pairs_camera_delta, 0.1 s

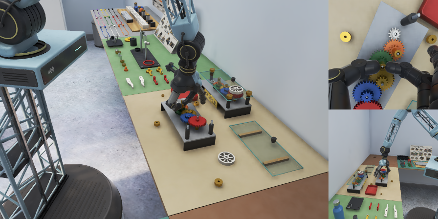R 70 -15 1095, -7 70 71, 76 -43 49, 8, tips 0 -18 158, 30 94 177, 0 14 159, -30 94 177. Base. Camera 666, 0 -84 -54

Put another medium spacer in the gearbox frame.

position x=+0 y=+4 z=+3 rotation rx=+0.0 ry=+0.0 rz=-0.1 grip=-8 thumb thumb_x=+0 thumb_y=+4 thumb_z=-1 middle middle_x=+0 middle_y=-6 middle_z=-3 ring ring_x=+0 ring_y=+0 ring_z=+0
